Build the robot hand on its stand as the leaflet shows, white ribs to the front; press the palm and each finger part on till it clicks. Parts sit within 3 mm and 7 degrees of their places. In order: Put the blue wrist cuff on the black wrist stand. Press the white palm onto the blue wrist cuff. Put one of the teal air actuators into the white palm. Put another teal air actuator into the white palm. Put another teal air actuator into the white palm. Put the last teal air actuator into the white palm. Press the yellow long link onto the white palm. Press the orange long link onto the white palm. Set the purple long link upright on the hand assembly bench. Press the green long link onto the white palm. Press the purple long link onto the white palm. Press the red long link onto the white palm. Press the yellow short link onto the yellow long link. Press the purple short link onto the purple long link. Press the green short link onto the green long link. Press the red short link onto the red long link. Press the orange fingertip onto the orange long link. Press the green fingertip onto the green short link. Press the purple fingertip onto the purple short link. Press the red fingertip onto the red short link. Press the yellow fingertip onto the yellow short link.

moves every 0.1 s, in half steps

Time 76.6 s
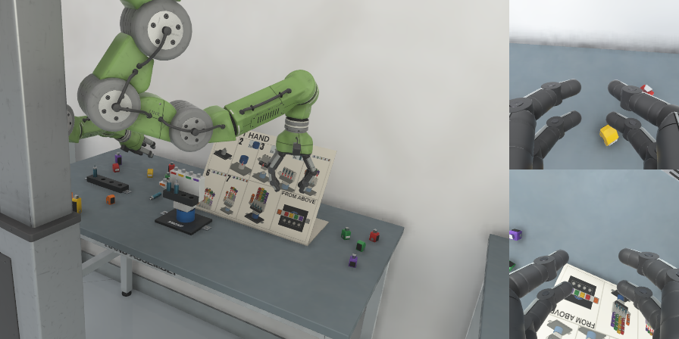C521 R533612524500600499400500499048t519468646i518532647m482532647r482468646e469568485 L409644659535558574591499458025t518521647i518479647m482479647r482521646e372587540

B464457499
B460452499
B458450500
B457450500
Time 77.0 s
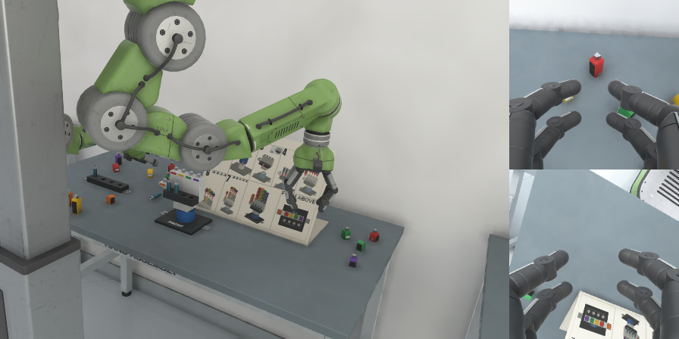C521 R543612497500600500400500499048t519468646i518532647m482532647r482468646e477568462 L418643633535557574591500458025t518521647i518479647m482479647r482521646e380587517

B459452500
B464457500
B469463500
B476472499
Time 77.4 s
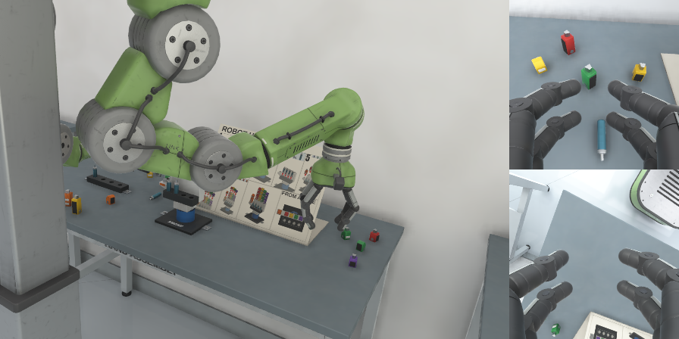C521 R550612476500600500400500500048t519468646i518532647m482532647r482468646e485568440 L426643612535557574591500457025t518521647i518479647m482479647r482521646e388587495

B484481500
hold
hold
hold
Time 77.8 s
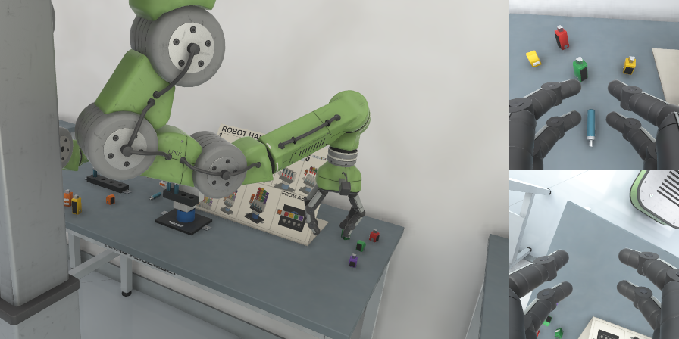C521 R551612473500600500400500499048t519468646i518532647m482532647r482468646e487568434 L427643608535558574591500458025t518521647i518479647m482479647r482521646e390587489

hold
hold
hold
hold
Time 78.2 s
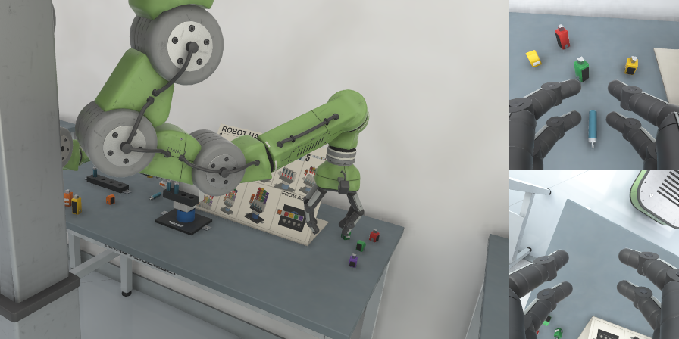C521 R551612473500600500400500499048t519468646i518532647m482532647r482468646e487568434 L427643608535558574591500457025t518521647i518479647m482479647r482521646e390587489

hold
hold
hold
hold
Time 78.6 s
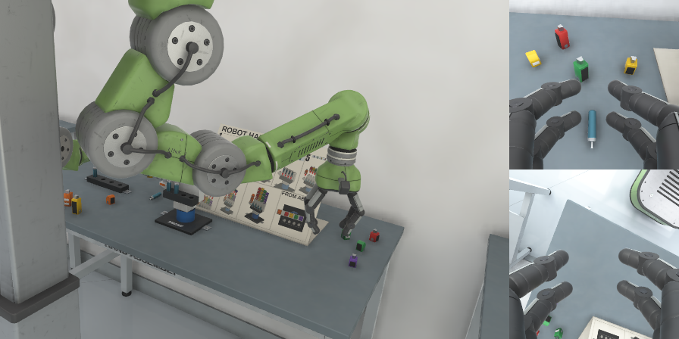C521 R552612473500600499400500499048t519468646i518532647m482532647r482468646e487568434 L427644609535558574591500458025t518521647i518479647m482479647r482521646e390587489

L497514497
L496528494
L495538496
L496534499502498501500
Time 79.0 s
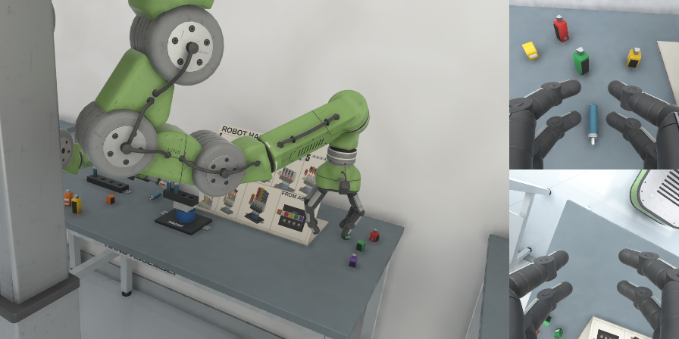C521 R552612473500600500400500499048t519468646i518532647m482532647r482468646e487568434 L426649608535558574591500458025t518521647i518479647m482479647r482521646e390588490

L498522499
hold
hold
hold
hold
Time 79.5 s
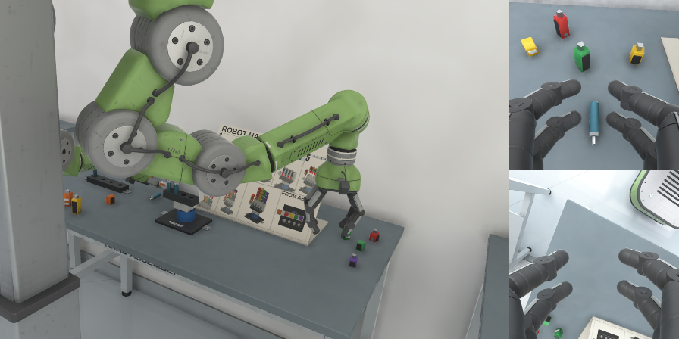C521 R552612473500600499400500499048t519468646i518532647m482532647r482468646e487568434 L426651608534557575591500458025t518521647i518479647m482479647r482521646e390589490

hold
hold
hold
L499510497
L499524496
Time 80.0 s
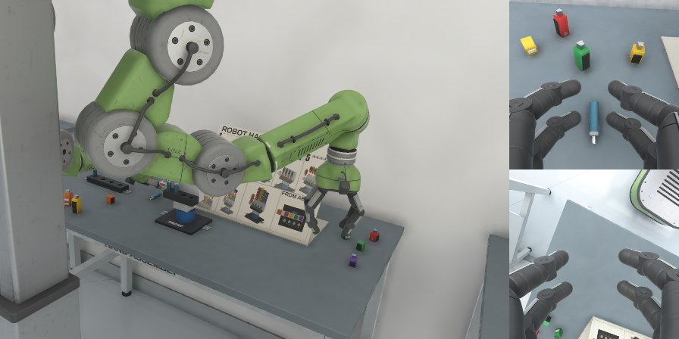C521 R552612473500600499400500499048t519468646i518532647m482532647r482468646e487568434 L426653608534557575591500458025t518521647i518479647m482479647r482521646e390589491

L499532496
L499532496
L499532497
L499530497
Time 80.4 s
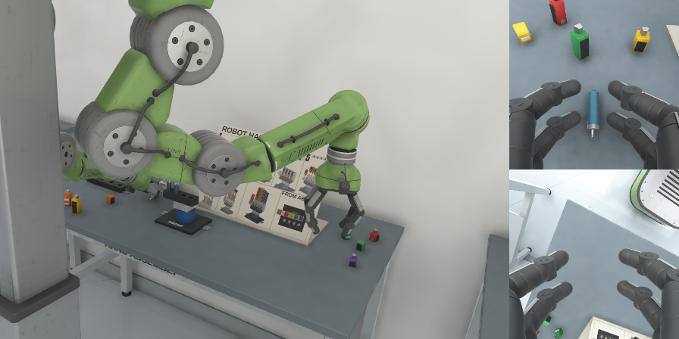C521 R552612473500600500400500499048t519468646i518532647m482532647r482468646e487568434 L426660608534557575591500458025t518521647i518479647m482479647r482521646e391591492

L498526499
L499522497
L499514497
hold
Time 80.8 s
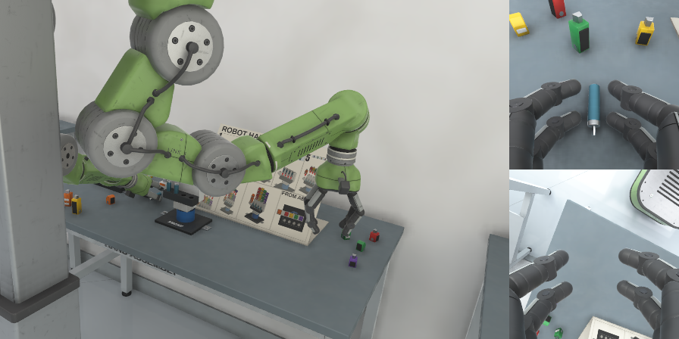C521 R552612473500600500400500499048t519468646i518532647m482532647r482468646e487568434 L426663608534557575591500458025t518521647i518479647m482479647r482521646e391592494

hold
Lm500509500r500491500
Lm500514499r500487499
Lm500513499
L499502497m500508498r500492499
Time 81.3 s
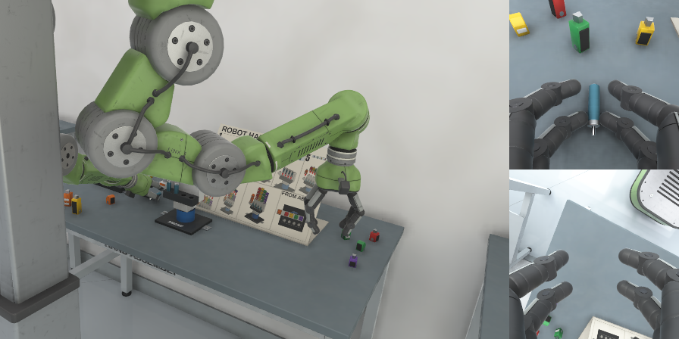C521 R552612473500600500400500499048t519468646i518532647m482532647r482468646e487568434 L426663608534557575591500458025t518521647i518479647m482487647r482513647e391592494

Lm499505499
Lm499504499
Lm499504498
Lm499504498
Lm499504498
Lm499504499
Lm499505499
hold
R499500502 L499500497
